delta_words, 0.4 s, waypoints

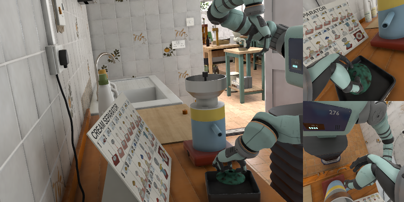R 341 111 1069, -31 86 41, 54 51 -66, 34, tips 13 16 105, 21 63 105, 5 62 105. L 190 438 830, 14 93 35, 95 -3 -31, 18, tips 14 -18 91, 14 -59 92, 5 -38 53. Base. Camera 502, -2 23 97, 100 10 0

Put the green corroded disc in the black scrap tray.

R right 0 tipaway 0 close 1t500499500i500500500m500499500 L left 1 down 3 tipnear 1 tipright 1 close 15t501490496i502512495m500500500 B500500500
